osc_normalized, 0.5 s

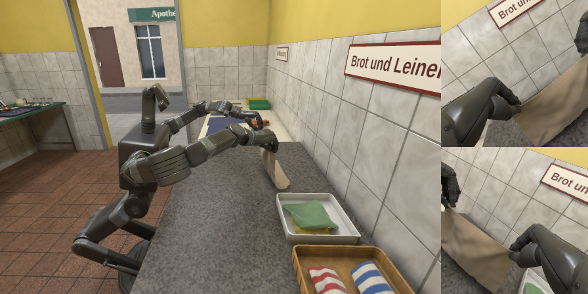R 612 -117 207, 46 31 -83, 81 25 53, 0, tips 13 42 124, 21 48 125, 5 49 126, -13 47 122, -28 49 109. L 611 119 208, 50 -23 -83, -82 18 -54, 0, tips 15 -39 125, 21 -50 126, 6 -48 126, -13 -47 122, -28 -49 109. Base. Camera 382 -972 604, 1 91 -41, 100 -3 -3

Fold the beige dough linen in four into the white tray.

[0.272, -0.015, 0.325, 0.025, -0.054, -0.009, 1.00, 0.000, 0.000, 0.000, 0.000, 0.000, 0.000, 0.000, 0.000, 0.000, 0.000, 0.000, 0.000, 0.000, 0.000, 0.000, 0.272, -0.013, 0.323, -0.019, -0.054, 0.010, 1.00, 0.000, 0.000, 0.000, 0.000, 0.000, 0.000, 0.000, 0.000, 0.000, 0.000, 0.000, 0.000, 0.000, 0.000, 0.000, 0.000, 0.000, 0.000]
